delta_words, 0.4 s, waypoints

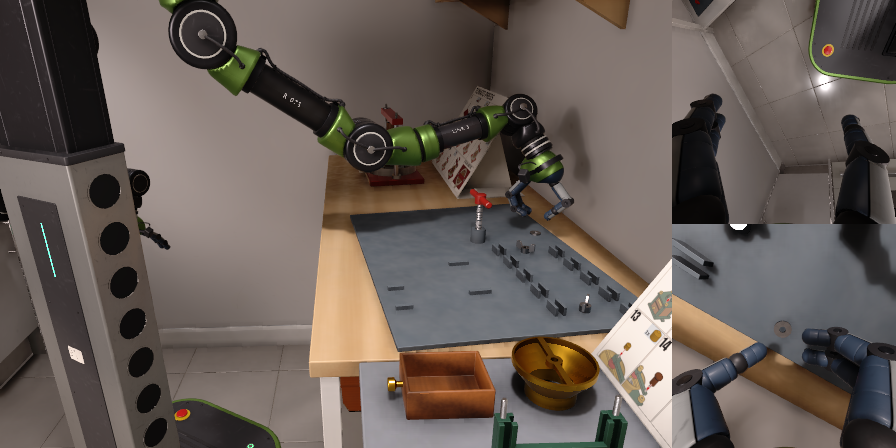R 437 412 1068, 0 100 0, -72 0 70, 34, tips 0 -26 129, 12 26 130, -12 25 130. L -571 593 1312, 15 95 26, -48 30 -82, 126, tips 0 75 145, 12 -74 147, -12 -74 147. Base. Camera 1339, -1 36 93, 100 4 0

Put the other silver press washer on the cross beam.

R left 1 down 40 near 2 open 1t500499500i500500500m500501500 L right 0i500500500m500500500 B500500500
